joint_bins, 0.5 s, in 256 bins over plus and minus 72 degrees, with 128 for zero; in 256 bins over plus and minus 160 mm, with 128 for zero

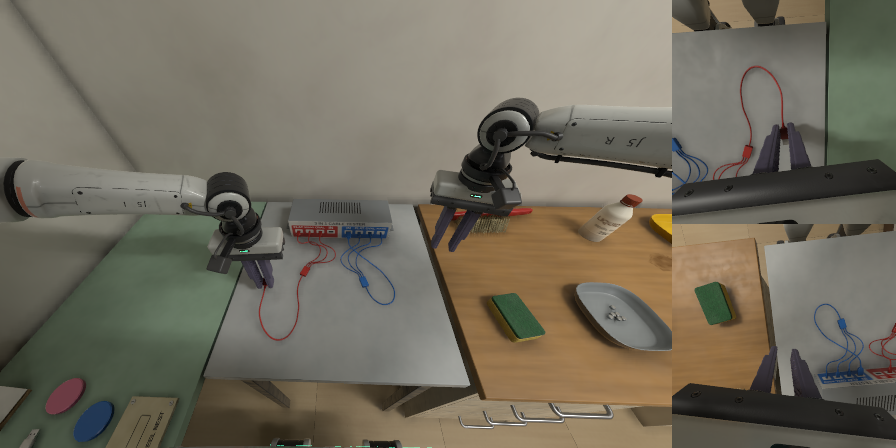R joints 108 46 -112 100 -79 80 -115, 473 -236 140, 0 0 -100, 26 97 0, 25. L joints 98 40 -114 109 -90 70 -109, 424 175 47, 0 0 -100, -6 100 0, 14. Torso joints 358. Base. Head 1 46. Camera 151 1 528, 70 1 -72, 1 -100 0

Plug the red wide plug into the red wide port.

128 128 128 128 128 128 128 50 123 90 138 80 142 135 110 0 126 128 128 128 128 128
